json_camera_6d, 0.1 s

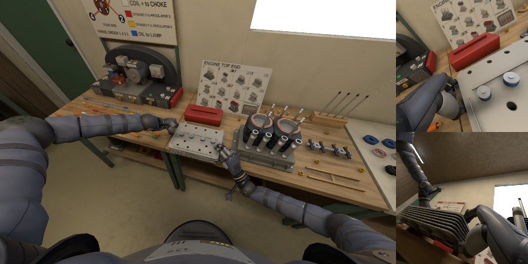R 94 93 651, -59 -53 61, -8 -72 -69, 41, tips 15 16 124, 23 71 125, 7 73 125, -10 43 56, -22 41 51. L -125 7 746, 21 64 74, -27 76 -59, 9, tips 15 -32 124, 17 -67 125, 7 -44 63, -10 -41 57, -22 -41 52. Base. Head 2 49. Camera 608, 0 -65 -76
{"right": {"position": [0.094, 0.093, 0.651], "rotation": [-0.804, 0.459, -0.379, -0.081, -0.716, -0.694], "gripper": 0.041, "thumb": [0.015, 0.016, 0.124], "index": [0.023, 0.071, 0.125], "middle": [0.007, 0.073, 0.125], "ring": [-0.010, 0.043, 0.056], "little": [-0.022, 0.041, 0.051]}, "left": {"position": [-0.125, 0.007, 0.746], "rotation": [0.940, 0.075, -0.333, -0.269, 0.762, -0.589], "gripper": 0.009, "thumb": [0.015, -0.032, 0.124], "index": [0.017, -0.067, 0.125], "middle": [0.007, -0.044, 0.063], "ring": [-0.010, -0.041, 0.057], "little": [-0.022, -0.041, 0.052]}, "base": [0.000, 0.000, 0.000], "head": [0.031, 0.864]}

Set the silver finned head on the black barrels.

{"right": {"position": [0.095, 0.078, 0.633], "rotation": [-0.808, 0.452, -0.378, -0.067, -0.708, -0.703], "gripper": 0.026, "thumb": [0.021, 0.063, 0.106], "index": [0.021, 0.048, 0.118], "middle": [0.005, 0.055, 0.117], "ring": [-0.010, 0.044, 0.055], "little": [-0.021, 0.041, 0.051]}, "left": {"position": [-0.124, -0.005, 0.731], "rotation": [0.939, 0.077, -0.336, -0.271, 0.766, -0.583], "gripper": 0.000, "thumb": [0.020, -0.070, 0.104], "index": [0.022, -0.029, 0.106], "middle": [0.007, -0.045, 0.063], "ring": [-0.010, -0.042, 0.056], "little": [-0.021, -0.041, 0.051]}, "base": [0.000, 0.000, 0.000], "head": [0.031, 0.864]}
